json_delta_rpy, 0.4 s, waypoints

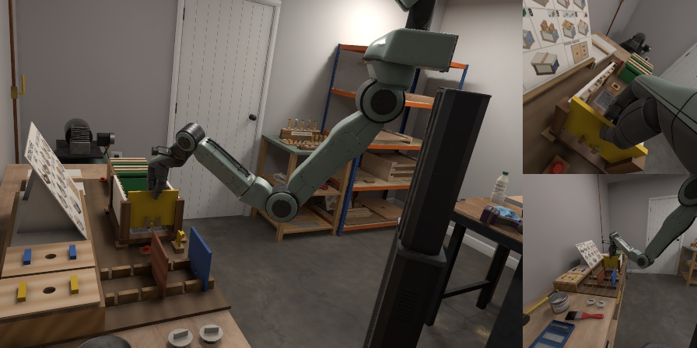R 716 86 198, 8 10 -99, 82 -57 1, 4, tips 20 43 149, 27 67 151, 5 65 150, -16 62 145. Base. Camera 51 1105 679, 28 -92 -29, -93 -33 15

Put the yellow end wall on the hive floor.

{"arm": {"position": {"x": 0.2, "y": 0.1, "z": -33.8}, "rotation": {"roll": 0.0, "pitch": -0.2, "yaw": 0.0}, "grip": 0.00, "thumb": {"thumb_x": 0.1, "thumb_y": 20.0, "thumb_z": -7.0}, "index": {"index_x": -0.5, "index_y": -13.1, "index_z": -5.0}, "middle": {"middle_x": 0.2, "middle_y": -2.1, "middle_z": -1.0}, "ring": {"ring_x": 0.1, "ring_y": -2.8, "ring_z": -1.0}}}
